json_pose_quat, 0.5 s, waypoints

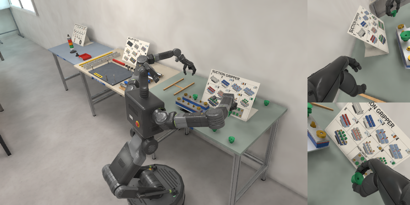R 560 -271 942, 0 -1 -100, 87 50 0, 25, tips 16 25 124, 23 66 125, 6 65 125, -10 41 58, -21 40 52. L 621 259 1042, 0 -1 -100, -70 71 -1, 47, tips 15 -16 124, 24 -77 125, 6 -77 125, -10 -41 66, -22 -40 59. Base. Camera -577 -1288 2066, 39 74 -55, 85 -52 -11
{"right": {"position": [0.560, -0.271, 0.942], "rotation": [0.002, 0.499, 0.866, -0.002], "gripper": 0.025, "thumb": [0.016, 0.025, 0.124], "index": [0.023, 0.066, 0.125], "middle": [0.006, 0.065, 0.125], "ring": [-0.010, 0.041, 0.058], "little": [-0.021, 0.040, 0.052]}, "left": {"position": [0.621, 0.259, 1.042], "rotation": [0.002, 0.379, -0.925, 0.004], "gripper": 0.047, "thumb": [0.015, -0.016, 0.124], "index": [0.024, -0.077, 0.125], "middle": [0.006, -0.077, 0.125], "ring": [-0.010, -0.041, 0.066], "little": [-0.022, -0.040, 0.059]}, "base": [0.000, 0.000, 0.000]}

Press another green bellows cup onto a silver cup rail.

{"right": {"position": [0.535, -0.156, 0.981], "rotation": [-0.003, 0.499, 0.866, -0.003], "gripper": 0.010, "thumb": [0.016, 0.033, 0.122], "index": [0.023, 0.062, 0.124], "middle": [0.006, 0.062, 0.123], "ring": [-0.011, 0.042, 0.057], "little": [-0.022, 0.042, 0.051]}, "left": {"thumb": [0.016, -0.016, 0.124], "index": [0.024, -0.078, 0.125], "little": [-0.022, -0.040, 0.060]}}
